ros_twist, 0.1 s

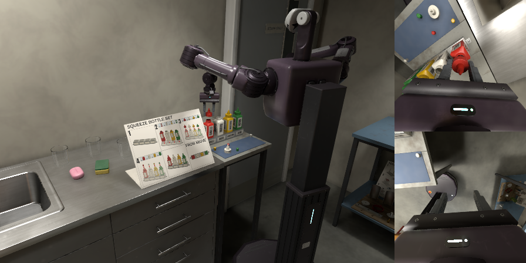R 401 -239 207, 0 0 -100, 26 -97 0, 64. L 478 243 194, 0 0 -100, 39 92 0, 38. Base. Camera -947 912 751, 85 -36 -39, -38 -92 1

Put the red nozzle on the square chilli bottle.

right_twist: {linear: {x: 0.000, y: 0.000, z: 0.000}, angular: {x: 0.00, y: 0.00, z: 0.00}}
right_gripper: {position: 0.064}
left_twist: {linear: {x: 0.002, y: -0.001, z: -0.071}, angular: {x: 0.00, y: 0.00, z: 0.00}}
left_gripper: {position: 0.028}
cmd_vel: {linear: {x: 0.000, y: 0.000}, angular: {z: 0.00}}
